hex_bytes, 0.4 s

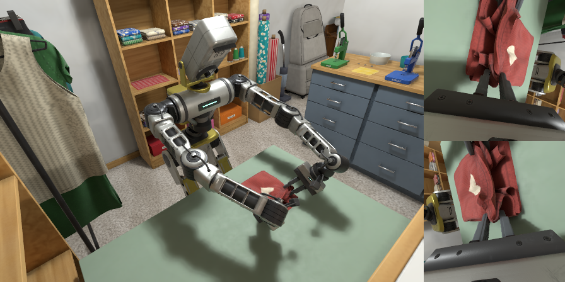R 136 706 559, 0 75 66, 50 57 -65, 22. L 256 706 652, -64 75 17, -50 -57 65, 22. Base. Camera 1523, -4 57 82, 100 7 0

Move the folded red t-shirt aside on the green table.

80680F76F6A280A75CCBC8017ED76D95E80389BC6A800800800
